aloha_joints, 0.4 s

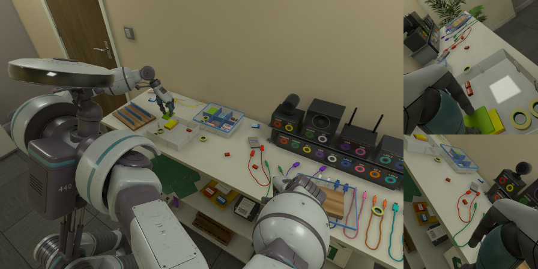R joints 86 123 -76 126 120 -38 -41, 392 -568 163, 1 -1 -100, 87 50 0, 19, tips 21 31 153, 23 86 155, 9 55 93. L joints 87 57 -60 102 102 -71 -50, 677 224 97, 1 0 -100, -6 100 0, 13, tips 22 -35 153, 23 -80 155, 9 -56 79. Torso joints 430. Base. Camera -162 -666 943, 60 46 -65, 58 -82 -5
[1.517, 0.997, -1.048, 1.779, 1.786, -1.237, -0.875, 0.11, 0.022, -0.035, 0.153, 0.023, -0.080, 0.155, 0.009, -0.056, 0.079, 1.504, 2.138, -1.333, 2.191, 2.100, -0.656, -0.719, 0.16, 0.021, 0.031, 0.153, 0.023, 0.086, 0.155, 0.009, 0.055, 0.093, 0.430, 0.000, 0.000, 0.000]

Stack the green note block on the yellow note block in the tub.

[1.511, 0.973, -1.054, 1.785, 1.786, -1.249, -0.885, 0.00, 0.022, -0.044, 0.152, 0.025, -0.070, 0.153, 0.009, -0.056, 0.079, 1.505, 2.138, -1.335, 2.190, 2.102, -0.656, -0.722, 0.16, 0.022, 0.031, 0.153, 0.022, 0.085, 0.155, 0.008, 0.055, 0.093, 0.430, 0.000, 0.000, 0.000]
